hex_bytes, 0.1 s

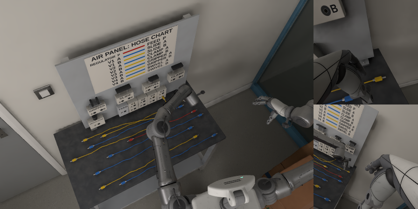R 579 1202 654, -27 96 12, -42 -23 88, 104, tips 9 -10 133, 25 112 135, 6 113 135, -11 113 131. L 258 1544 953, 31 94 16, 58 -6 -81, 13, tips 16 -30 122, 18 -72 124, 7 -46 80, -11 -43 71. Base. Camera 1598, 2 87 50, 100 -2 0

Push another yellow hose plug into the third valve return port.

80080080080080080000080080080080080080080080080080080080081F7C185C7FB7DB873DFD800800800800800800800800800800800800800800800
